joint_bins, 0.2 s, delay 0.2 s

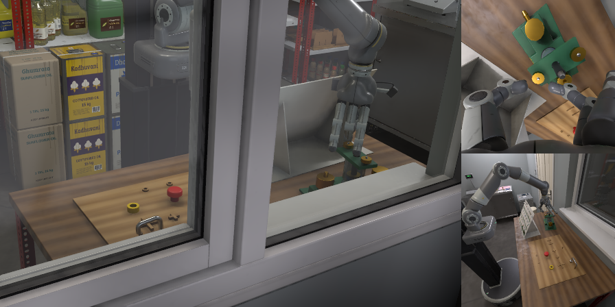R joints -18 45 -2 77 -17 69 45, 690 187 983, 0 0 -100, 66 -75 0, 36, tips 0 -31 158, 30 125 157, 0 29 160, -30 125 157. Torso joints 803. Base. Camera 1800 -945 1641, -75 51 -43, 54 84 6

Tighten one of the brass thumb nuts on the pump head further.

128 128 128 128 128 128 128 61 128 128 128 128 128 128 128 128 128 128 128 128 128 128 128 128
